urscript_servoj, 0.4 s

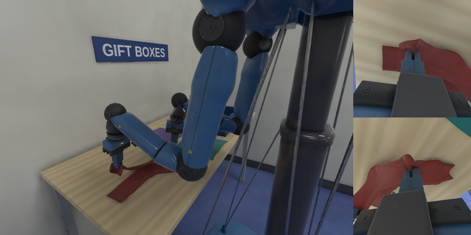R joints -39 2 120 0 -113 90, 370 19 93, 13 10 -99, -76 -63 -17, 3. L joints 8 5 117 0 -113 -4, 468 271 92, 15 2 -99, 8 -100 -1, 3. Torso joints 672. Base. Camera -75 598 471, 56 -77 -31, -82 -58 -4
servoj([-0.6846, 0.0308, 2.1022, -0.0056, -1.9675, 1.5648]) # right
rq_move(246) # right
servoj([0.1431, 0.0848, 2.0349, 0.0026, -1.9642, -0.0666]) # left
rq_move(246) # left
set_torso([0.672])
set_base([0.000, 0.000, 0.0000])

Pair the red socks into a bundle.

servoj([-0.7534, 0.0230, 2.0555, -0.0050, -1.9708, 1.6101]) # right
servoj([0.1802, 0.0390, 2.0351, 0.0068, -1.9649, -0.0789]) # left
rq_move(248) # left
set_base([0.000, 0.000, -0.0001])
